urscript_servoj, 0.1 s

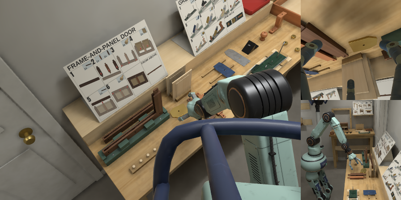R joints 3 32 120 -8 -6 -41, 545 -23 936, 50 -1 -86, 60 73 34, 122, tips 0 -69 147, 60 35 147, -60 34 147. Torso joints 322. Base. Camera 26 263 1890, 56 -11 -82, -32 -94 -10
servoj([0.0476, 0.5499, 2.1007, -0.1434, -0.1043, -0.7148])
rq_move(36)
set_thumb([0.000, -0.069, 0.147])
set_index([0.060, 0.035, 0.147])
set_middle([-0.060, 0.034, 0.147])
set_torso([0.322])
set_base([0.000, 0.000, 0.0000])

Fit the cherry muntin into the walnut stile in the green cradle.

servoj([0.0966, 0.5717, 2.0157, -0.0630, 0.0571, -1.1396])
set_thumb([0.000, -0.069, 0.146])
set_index([0.059, 0.034, 0.147])
set_middle([-0.059, 0.034, 0.147])
